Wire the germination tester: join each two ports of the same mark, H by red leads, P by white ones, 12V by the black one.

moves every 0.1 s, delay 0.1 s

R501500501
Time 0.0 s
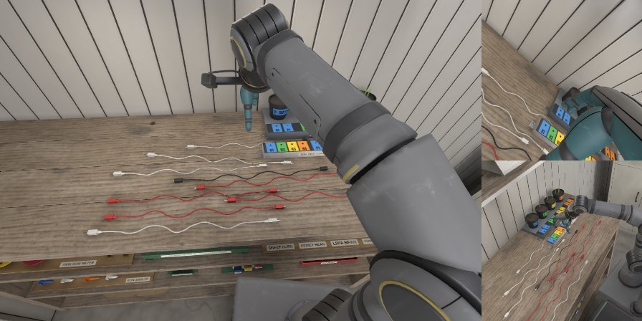C547 R505572353500600500509500600081t513490603i518589604m503590605e539547260 E504547

B499505503
B498517510
R499500500 B495532519
B493546526
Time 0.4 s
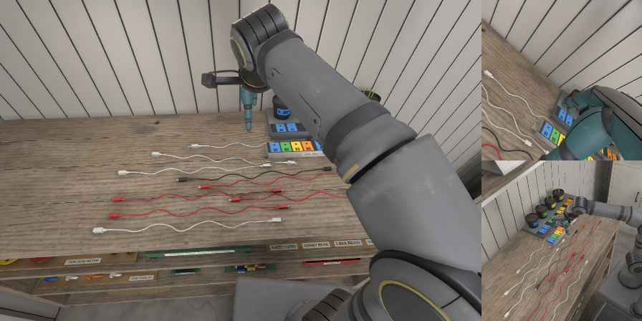C547 R504572353500600500509500600081t513490603i518589604m503590605e540548260 E504547

B491553531
B491554532
B492549529
B494539523
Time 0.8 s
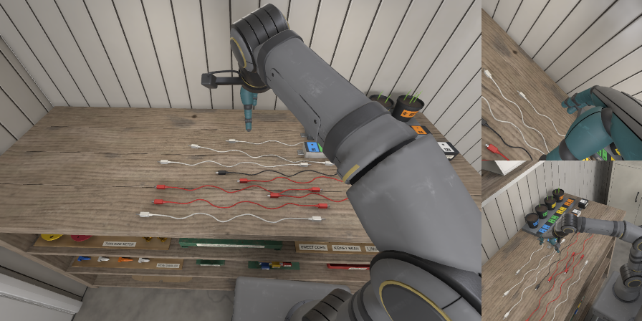C547 R505572353500600500509500600081t513490603i518589604m503590605e543547260 E504547

B496524514
hold
hold
hold
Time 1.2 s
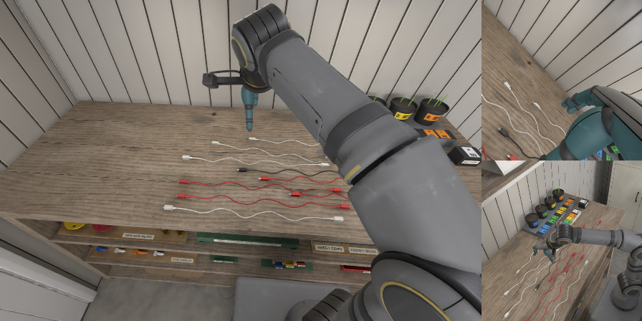C547 R505572353500600500509500600081t513490603i518589604m503590605e540547260 E504547

hold
hold
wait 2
E495500
E474501
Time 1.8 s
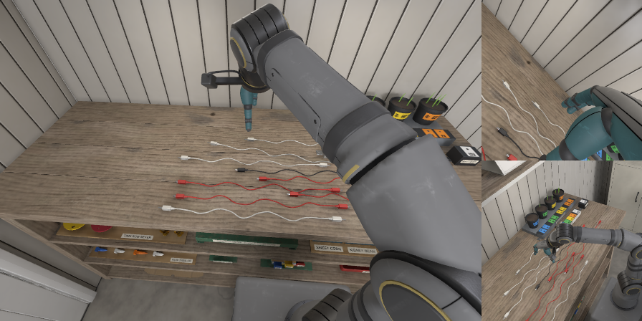C547 R505572353500600500509500600081t513490603i518589604m503590605e539547260 E504547

E442502
E410504
E392504
E393504
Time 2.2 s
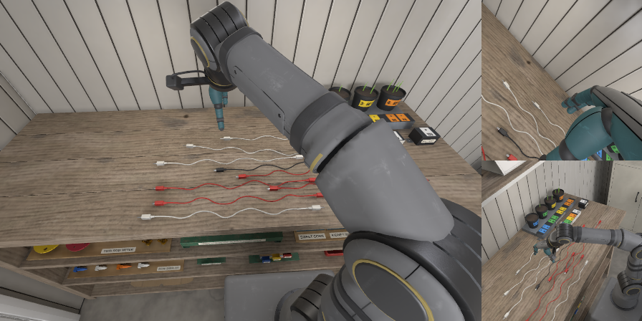C548 R482572353500600500490500600081t513490603i518589604m503590605e533547267 E494548

E414503
E447502
hold
hold
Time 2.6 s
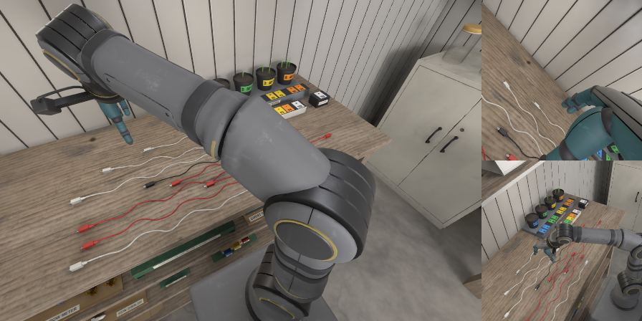C548 R437572337500600500453500588081t513490603i518589604m503590605e517547278 E471549

hold
hold
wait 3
Ri499500500m500492500
Ri497500500m500471494
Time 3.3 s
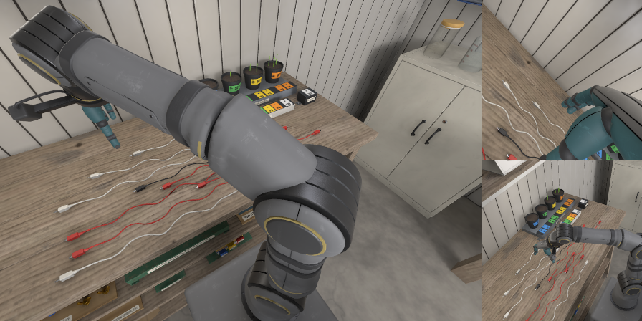C548 R433572335500600500450500587081t513490603i518589604m503589605e515547278 E470549

Ri496500500m501453476
Ri496500500m502457464
Rm502475466
hold
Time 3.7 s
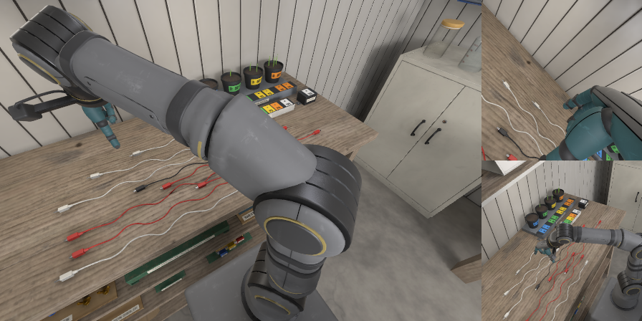C548 R433572335500600500450500587063t513490603i514589604m505541578e515547278 E470549

hold
Rm500499495
R500500502t500503501i500496501
R499500505499500502500t500509501i500490501
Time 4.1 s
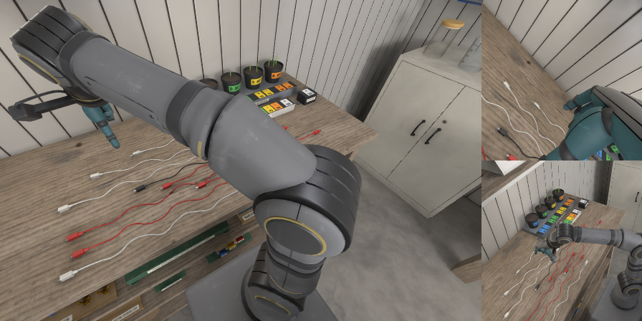C548 R433572335500600500450500587060t513490603i513587604m505536564e515547278 E470549

R497500511498500504500t500511501i500488501m500500499
R495500519496500506500t500512500i500491499
R492500527495500508500t500511500i500492499
R490499533495500509500t500512500i500490500
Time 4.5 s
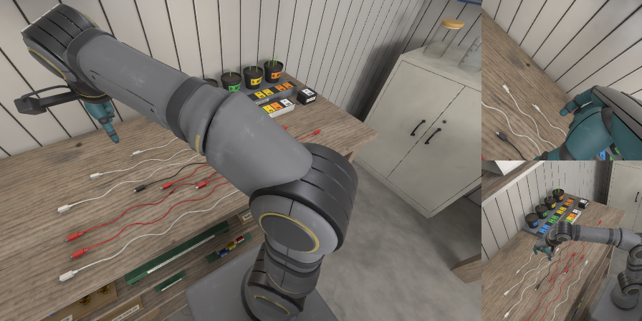C548 R432572339496600498450500587041t513502604i513574605m505536562e514547279 E470549

R490500535494500510500t500513500i500487500
R489499536494500510500t500511500i500488500
R489500537494501511500t500510500i500495500
R489500537495501511500t500505500i500497500
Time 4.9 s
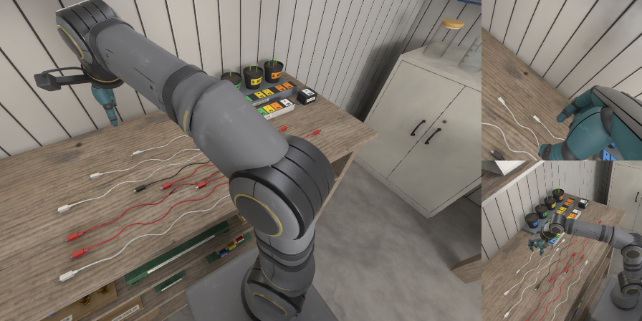C549 R428572349486599491450500587021t513515605i513561605m505536562e509548283 E470549

R489503537495500511500t501511497i502485496m500500499
R489510537495500510500t500501500i500497500m500501500
R489521537494500510500t500507498i500493498
R489536537494500510500t501521493i502483493m500500498
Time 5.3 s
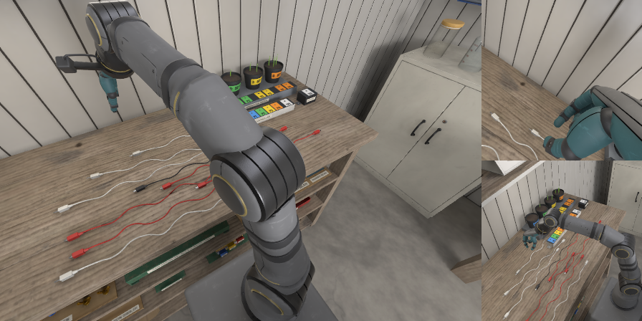C549 R424573360475596486451500587010t513523604i514553604m505537562e503550289 E470549

R489550537494501510500t499498501i499504501m500500501
R489562536494501510500m500500501
R489569536495501510500t499488503
R489572536495501510500t500494501
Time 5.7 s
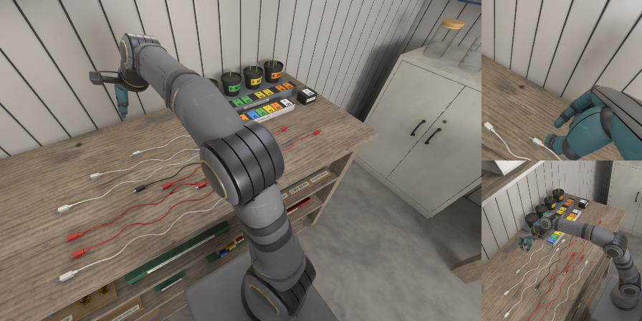C549 R420588371465591479451501587009t512524604i513554605m505537562e499552296 E470549

R490574536495501510500
R490574536494501511500
R491573533494500511500
R493567529495501510500
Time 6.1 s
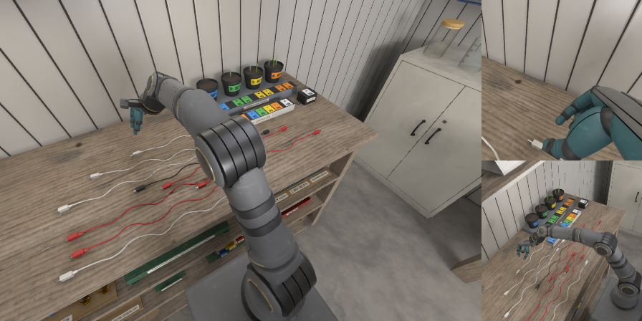C549 R416611382455586474451500587014t513521604i513557605m505537563e495558306 E470549

R495558522495501509500
R497543514497501507500
R498529508498500505500
hold
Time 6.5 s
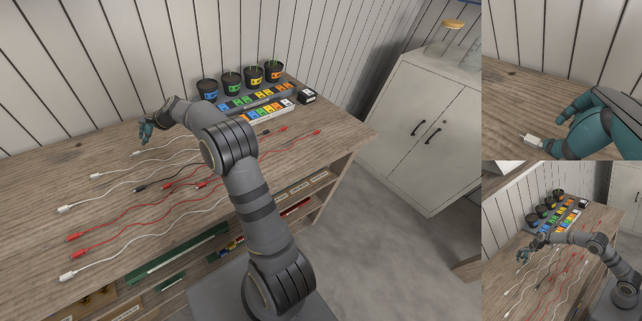C549 R414629388447580471451500587014t513521604i513557605m505537563e494567317 E470549

R500507501
hold
hold
hold
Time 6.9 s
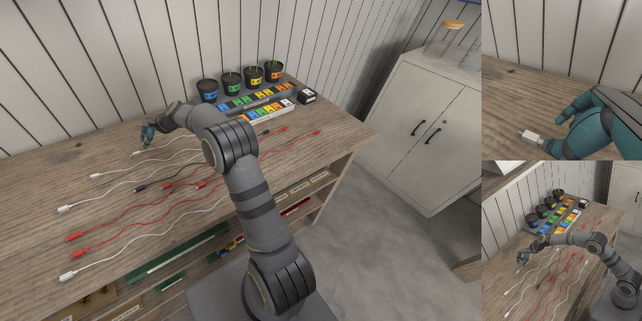C549 R414632389446579470451500587014t513521604i513557605m505537563e494569320 E470549

hold
hold
hold
R501499501
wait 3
R494507496495500507500
R488514493491500515500
R483520490487499521500e510521523
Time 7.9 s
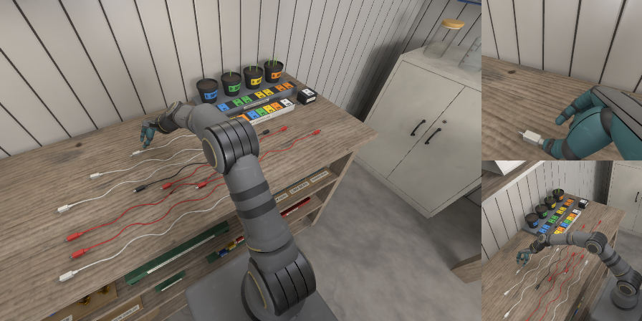C549 R413633389444577468451500587014t513521604i513557605m505537563e494569320 E470549

R483521490486499523500e510525525
R487520493490500518500
R493518496
R498514499
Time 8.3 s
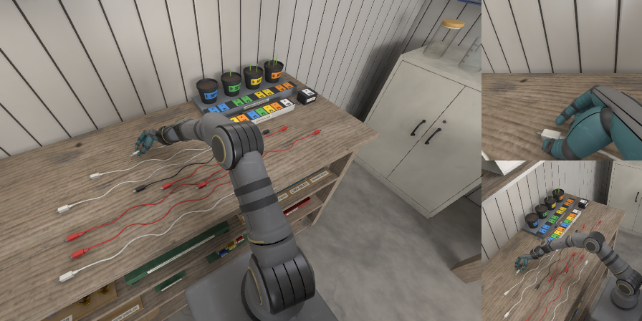C549 R408639385429558459450500587014t513521604i513557605m505537563e497576327 E470549

R500510500
hold
hold
hold
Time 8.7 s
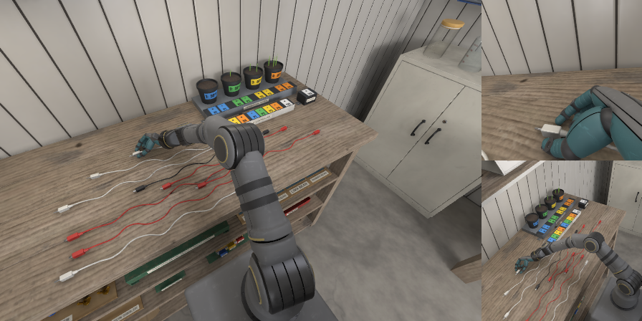C549 R407641385428556459451500587014t514521604i513557605m505537563e498579330 E470549

R500502500t498500500
R500500500
Ri498500500
Rt497501500
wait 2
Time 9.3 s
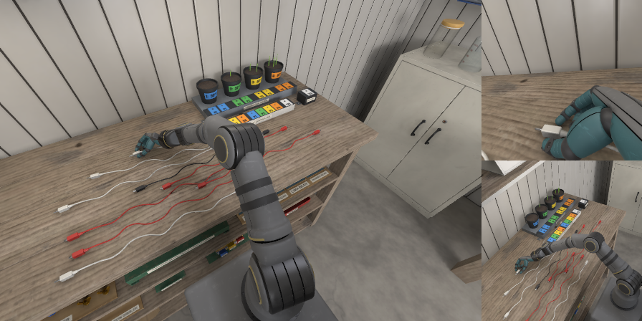C549 R407641385428556459451500587014t513521604i513557605m505537563e498579329 E470549

hold
Rt499505500i500494500
Rt500505500
Rt500505500i501493500
Rt500505500i501493500
Rt500505500i501493500
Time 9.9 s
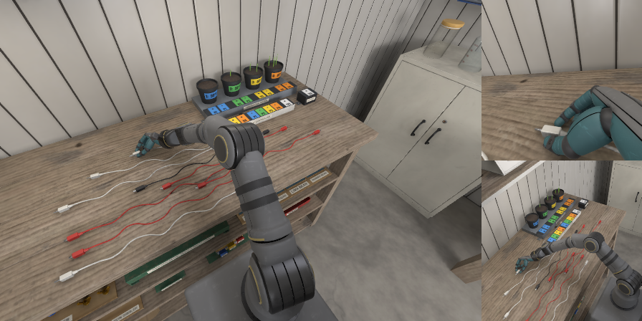C549 R407641385428556459451500587008t513525605i513553606m505537563e498579329 E470549

Rt499505500i500493500
Rt499501499
Rt500509497i502489496m500500499
Rt501516494i503483492m500500497
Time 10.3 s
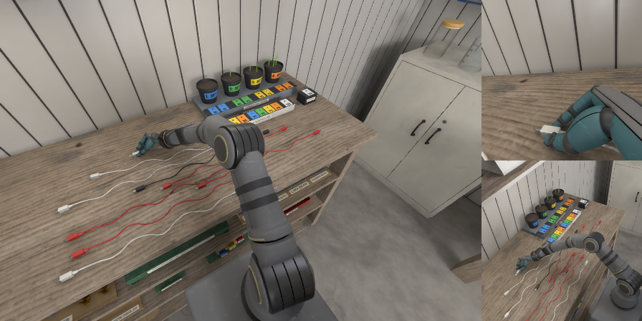C549 R407641385428556459451500587003t513527605i513549607m505537563e498579329 E470549

Rt502522491i504479489
R499497499i504481490m500500497
R498491498t501522491i504480491m500500497
R492480494t500518494i503483493
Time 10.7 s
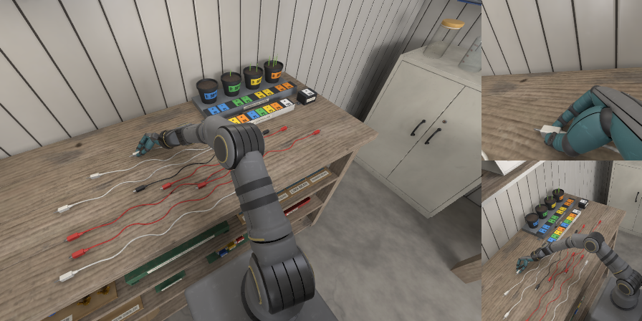C549 R407641385428556459451500587001t514528604i514547605m505537560e498579329 E470549

R483467486t500511497i502488496m500500497
R472460478t501509497i502489496
R462458469m500500498
R455464465t502510497m500500498
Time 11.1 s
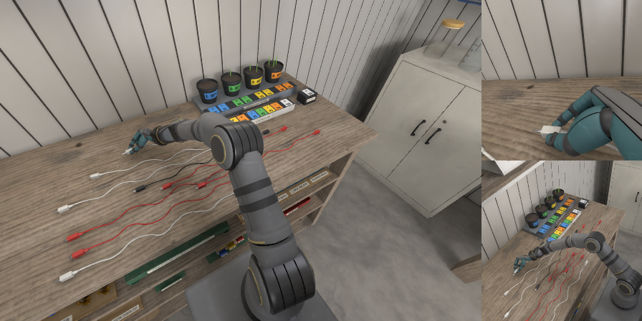C549 R403633382428556459451500587002t513528604i514548606m505537557e497574326 E470549

R452472462m500500498
R450482461
R450490460i501490496m500500498
R450495460
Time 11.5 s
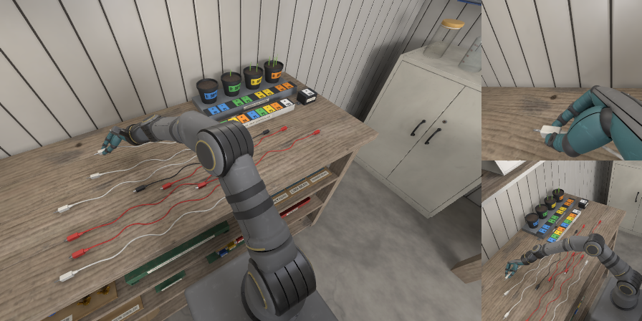C549 R388624371428556459451500587002t513528604i514547606m505537554e491571319 E470549

R450498461
R450499461
R450499461
R451499460
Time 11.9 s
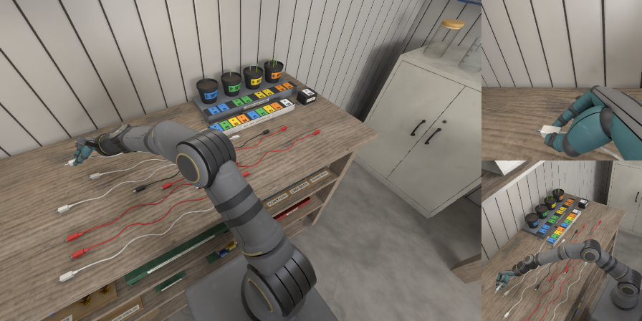C549 R372622359428556459451500587002t513528604i514547606m505537553e482573315 E470549

R451499461
R453499462
R456499465
R463499471t502512496i502489496
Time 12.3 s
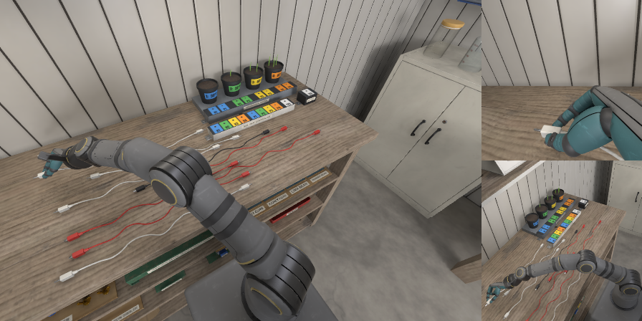C549 R357623347428556459451500587002t513528604i514547606m505537553e471578308 E470549

R473499478t502511497i502490497
R488495488501499499500
R504488499504498498500
R524480511507496495500i501489496
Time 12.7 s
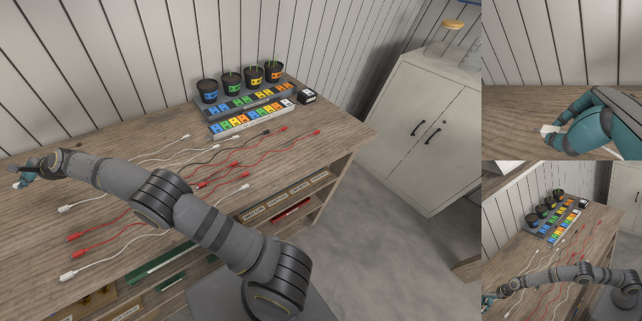C549 R347622339428556459450500587002t514528604i514548606m505537553e464584301 E470549

R544472522511494493500
R561471530514493490500
R572476534516492489500i502488496m500501500
R577484536516491488500t501513496i502486495
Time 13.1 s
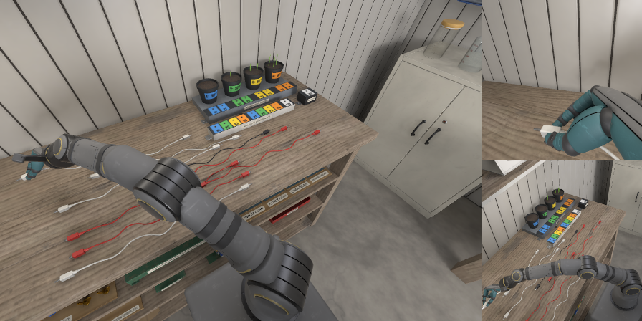C549 R357616344434565461446495584002t514528605i514548606m505537553e470575302 E470549

R578491537516491488500t502515495i503484494e542466502
R579496538516491488500t502517494i503482493e539472501
R579498538516491488500t502519492i503481491
R579498539516491488500t503521492i502479490
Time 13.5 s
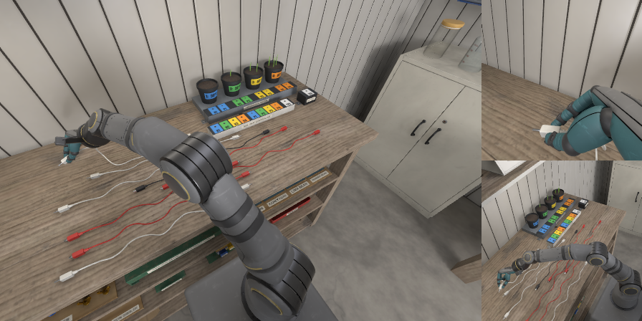C549 R381612355446578469438488577002t514528605i516547606m505538553e484563303 E470549

R579498539516491488500
R579499539517491488500
R578499539516491488500
R578499539516491488500
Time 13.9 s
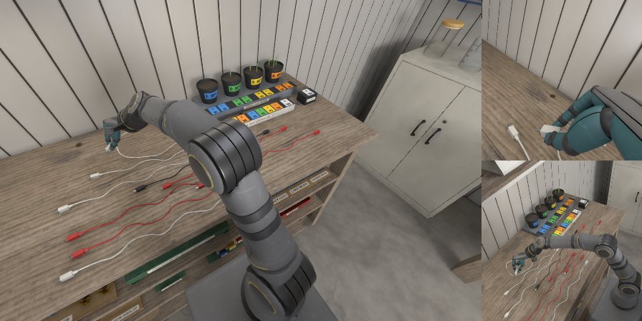C549 R406612367459589479429484569002t514528605i513547606m505538553e494557303 E470549

R577499540516491488500t501518493i503482492
R577499540516491489500t501516494i503484493
R577499540516491489500t501514495i502486494m500500499
R576500541516491489500t501510497i499490496
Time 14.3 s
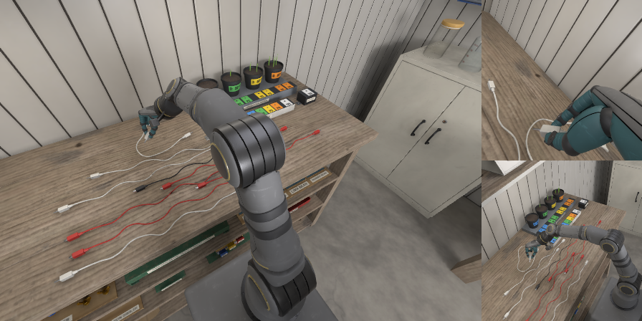C549 R431612380473596493421482558002t514529605i516547606m505538553e502555303 E470549

R576499541517491488500
R576500542517492488500
R575500542516492488500
R575500543516492488500
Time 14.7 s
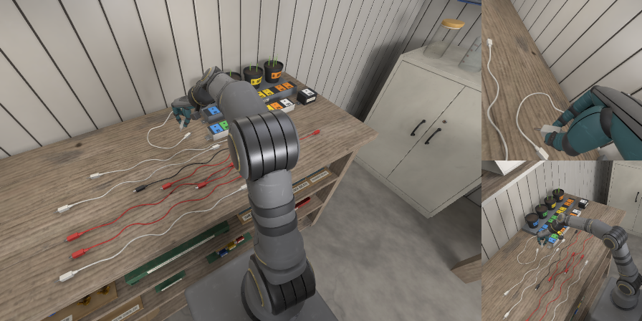C549 R455612393485598508413483547002t514528605i513548606m505538552e507555306 E470549

R574500544516492488500
R574500546517491489500e512514524
R573500547517491489500t501512496i502487496
R560501540514493491500t502515495i503485494
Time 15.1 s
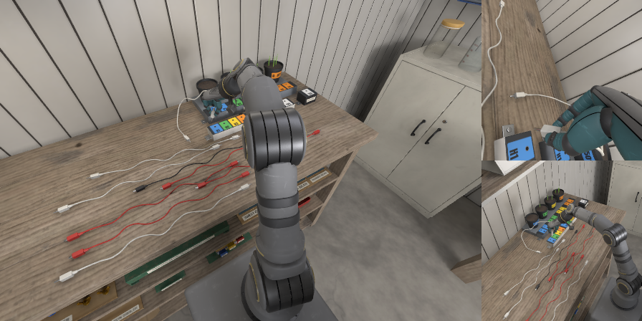C549 R479612407496597524408487536002t514528605i513548606m505538552e512557312 E470549

R539501526509496493500t502516494i503483493
R519500512t502518493i503482492
Rt501517494i502484493
Rt501510497i501490496
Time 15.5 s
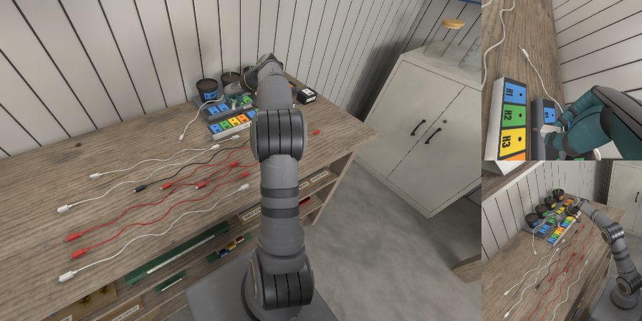C549 R494612417502593536405491529002t514528604i514547606m505538552e515562318 E470549

hold
hold
hold
R519500516505497497500
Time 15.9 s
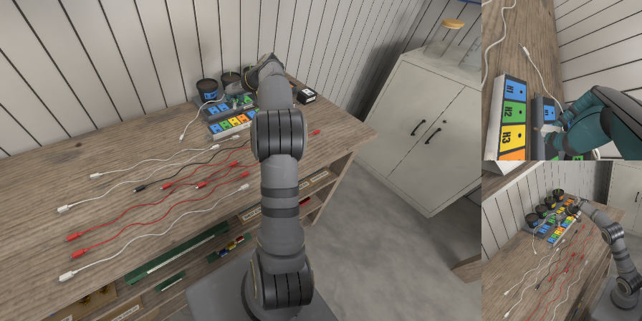C549 R495612417502593536405491529002t514528605i513548606m505538552e515562318 E470549

R538502532510494493500
R547508541514493491500
R543516540514492490500t501512496i502487495
R530524530512494492500t501514495i502485494
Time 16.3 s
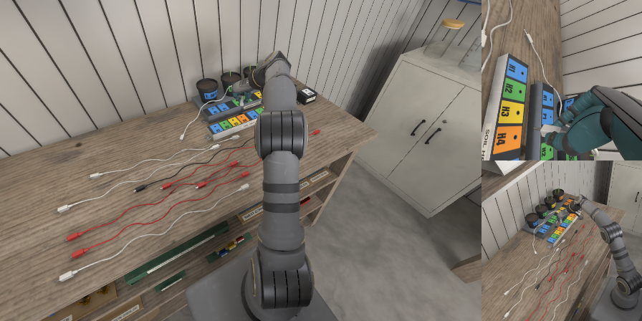C549 R503612424506590543403494524002t514528605i513548606m505538552e518566323 E470549

R519529520509496494500t501516494i503483493
R509527510t502518493i504482492
R504521504t501512496i502487495
R501513501t501509497i502489496
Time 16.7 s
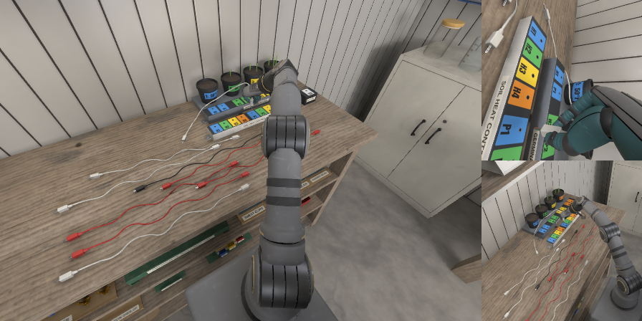C549 R511620432509584553402500518002t514529604i513548606m505538552e521573328 E470549

hold
hold
Ri502490497
hold
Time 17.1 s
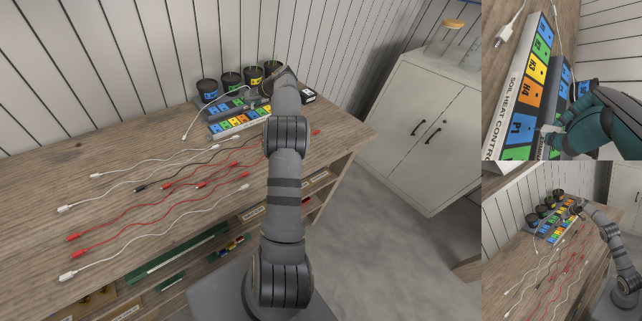C549 R512624433510584554402500518002t514528604i513548606m505538552e521573329 E470549

hold
hold
R500503499505499501500
R501506499508499502500
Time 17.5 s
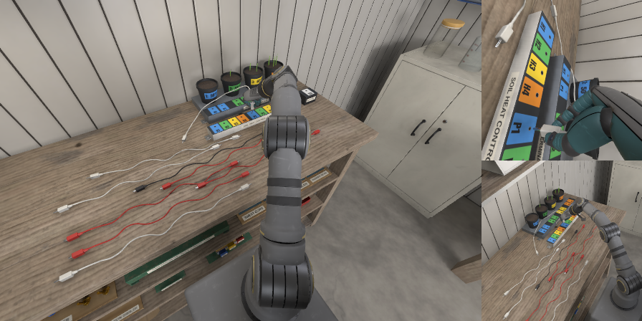C549 R512624433510584554402500518002t514528604i514548606m505538552e521573329 E470549

R499509502508500502500
R498509505
R496508506
R498506504
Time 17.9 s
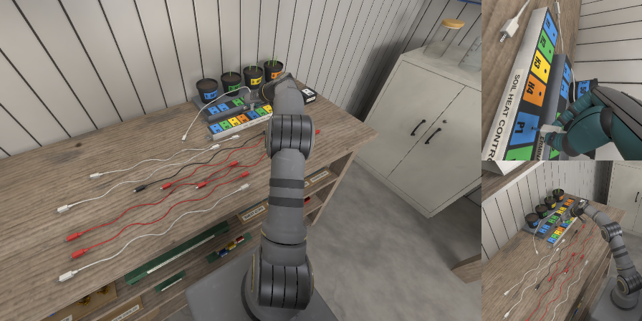C549 R511626433508580560402497517002t514528604i514548606m505538552e522572328 E470549

R499504501
R500504500
hold
Rt501511497i501488496
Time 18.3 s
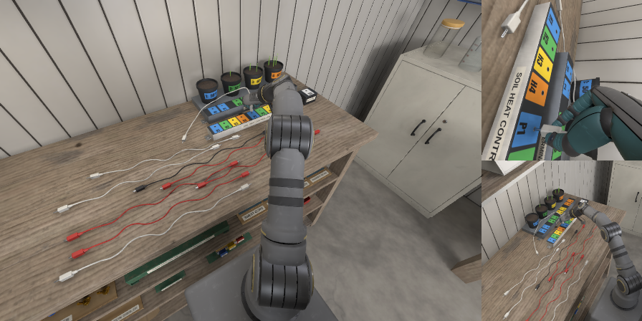C549 R511627434508579560402497518002t514528604i514548606m505538552e522572328 E470549

Rt502513496i502486494
Rt502515495i502484493
Rt503517494i503482492
Rt503519493i504481492
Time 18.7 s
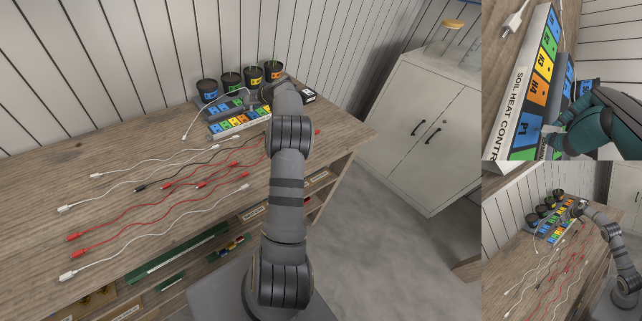C549 R511628434508579560402497518002t513529604i513548606m505538552e523572328 E470549

Rt504520492i504479491
R501503500
R502505499t504519493i504480491
R502507499
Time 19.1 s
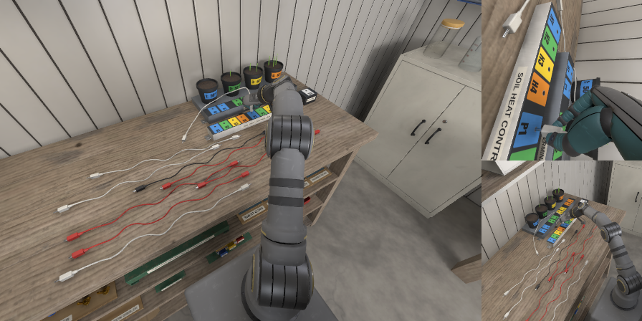C549 R511628434508579560402497518001t513529604i513548606m505538552e523572328 E470549

R502508500500500500500
R502509500
R501509500
R501509500
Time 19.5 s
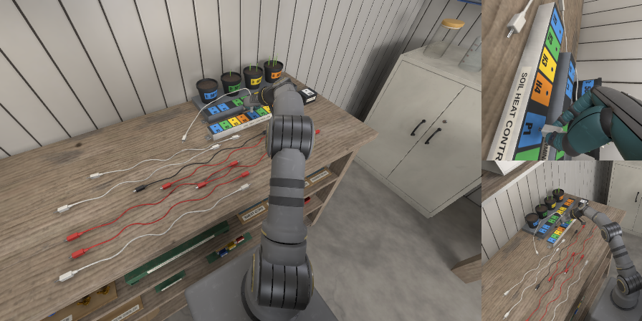C549 R511629434508579561402496518001t513529604i513547606m505538552e523572328 E470549

R501510501
hold
hold
R500506501
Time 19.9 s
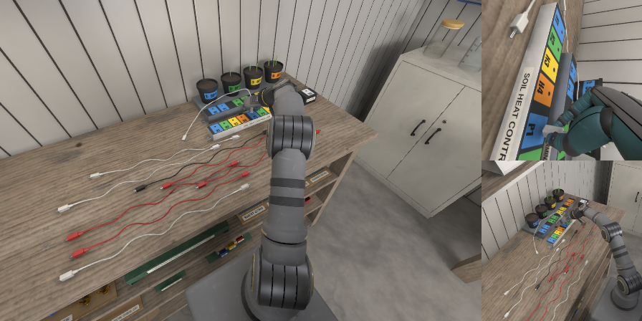C548 R511630434508579561402496518001t512529604i513548606m505538552e523572329 E470549

R500503501
hold
hold
hold
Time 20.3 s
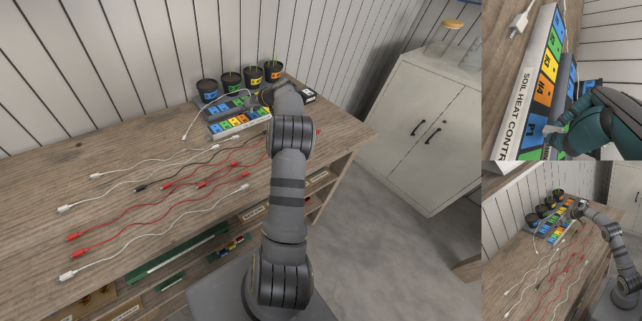C548 R511629434508579561402496518001t513529604i513548606m505538552e523572328 E470549

R500501501t504514495i503485494
R500499501499501501500t501505499i501495499
R499498501495510505500t500499500i500501500
R499498502490520511500t499499500i499501500
R499497503486528515500t499498500i499501500
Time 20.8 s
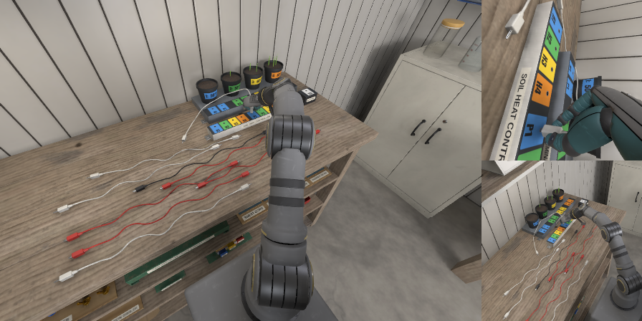C549 R511629434509581559403494522004t513528604i514549606m505538552e523572328 E470549

R500495504484531518500t500498500i499502500
R501494504483533519500t501495500i499507499m500500501
R501494504483533519500t501494500i499508499m500497503
R502494504483534519500t501496500i500506499m500499504
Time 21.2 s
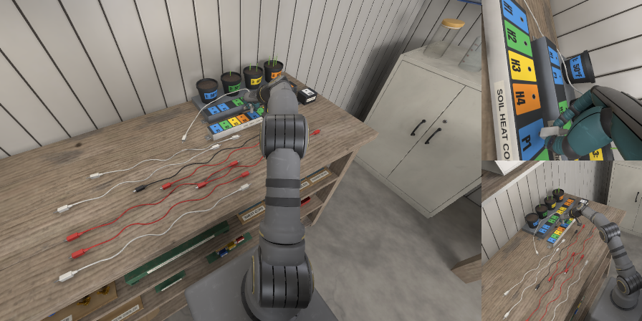C549 R511628434509591541418484555009t512524605i513553606m505538553e520571328 E470549

R501495504483534519500t500499500i500502500m500499507
R502495504482534519500t500502500m500500507
R502494504482533519500i500499500
R503494504482533519500t500501500m500501505
